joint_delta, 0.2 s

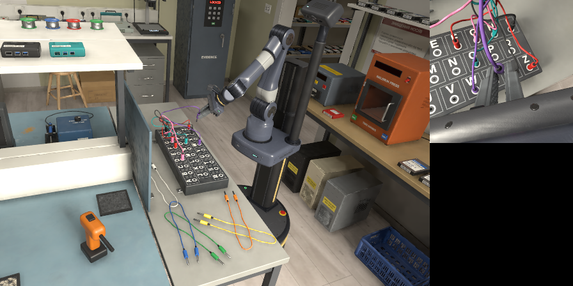R joints 2 1 123 -56 41 62, 383 -135 195, 39 -56 -73, -51 -79 34, 12. Torso joints 471. Base. Camera 1418 873 924, -65 -56 -52, -70 70 12

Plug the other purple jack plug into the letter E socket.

R483566440521485588488
